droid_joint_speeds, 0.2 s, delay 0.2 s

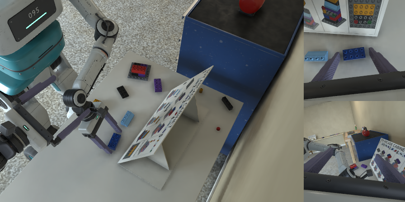R joints 32 49 -2 97 -48 81 -32, 456 -198 1127, 11 99 -7, 92 -13 -37, 128. L joints 71 -13 -93 65 -136 85 94, 523 -114 779, 47 9 -88, 20 -98 0, 88. Torso joints 320. Base. Camera 893 -520 1824, -26 51 -82, 86 50 4

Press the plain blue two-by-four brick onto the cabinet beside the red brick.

[0.00, 0.00, 0.00, 0.00, 0.00, 0.00, 0.00, 0.00, 0.00, 0.00, 0.00, 0.00, 0.00, -0.01, 0.00, 0.76, 0.000, 0.000, 0.000, 0.00]
